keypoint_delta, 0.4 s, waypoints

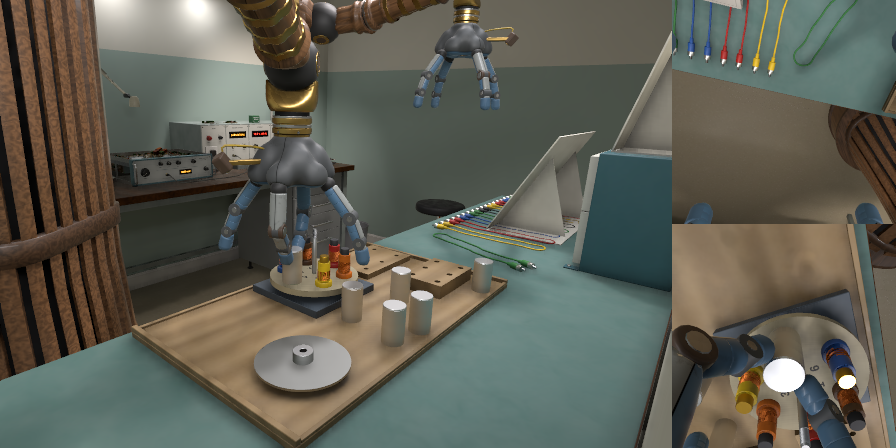R -65 230 681, 0 100 0, 24 0 97, 29, tips 0 -24 179, 116 0 177, 0 25 179, -115 0 177. L 303 -8 1148, 0 100 0, 31 0 -95, 195, tips 0 110 179, 110 0 179, 0 -110 179, -110 0 179. Camera 330, 1 26 96, 100 -3 0

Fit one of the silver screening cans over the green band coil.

R502473493499501491503501508t500493500i508500496m500507500r492500496 L500500500
